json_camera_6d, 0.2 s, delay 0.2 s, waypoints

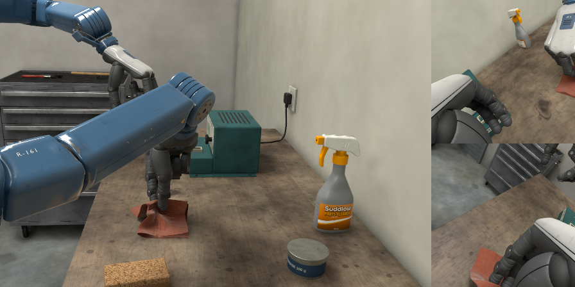R -127 127 969, -5 98 21, -35 -22 91, 0, tips 19 50 176, 33 71 177, 9 72 177, -14 61 79, -31 59 72. L -237 -84 1202, -4 99 16, -99 -6 10, 51, tips 21 -30 177, 34 -102 178, 9 -102 178, -14 -57 94, -31 -56 85. Camera 469, 4 -95 -30
{"right": {"position": [-0.127, 0.127, 0.969], "rotation": [-0.937, 0.031, -0.349, -0.347, -0.217, 0.912], "gripper": 0.000, "thumb": [0.019, 0.050, 0.176], "index": [0.033, 0.071, 0.177], "middle": [0.009, 0.072, 0.177], "ring": [-0.014, 0.061, 0.079], "little": [-0.031, 0.059, 0.072]}, "left": {"position": [-0.237, -0.084, 1.202], "rotation": [-0.110, 0.159, -0.981, -0.993, -0.061, 0.102], "gripper": 0.051, "thumb": [0.021, -0.030, 0.177], "index": [0.034, -0.102, 0.178], "middle": [0.009, -0.102, 0.178], "ring": [-0.014, -0.057, 0.094], "little": [-0.031, -0.056, 0.085]}}

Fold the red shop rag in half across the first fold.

{"right": {"position": [-0.127, 0.125, 0.968], "rotation": [-0.936, 0.033, -0.350, -0.348, -0.224, 0.910], "gripper": 0.000, "thumb": [0.023, 0.065, 0.172], "index": [0.032, 0.067, 0.175], "middle": [0.008, 0.066, 0.174], "ring": [-0.014, 0.062, 0.079], "little": [-0.030, 0.058, 0.073]}, "left": {"position": [-0.236, -0.084, 1.202], "rotation": [-0.107, 0.157, -0.982, -0.993, -0.063, 0.098], "gripper": 0.050, "thumb": [0.021, -0.031, 0.177], "index": [0.034, -0.102, 0.179], "middle": [0.009, -0.102, 0.178], "ring": [-0.015, -0.057, 0.094], "little": [-0.030, -0.056, 0.085]}}
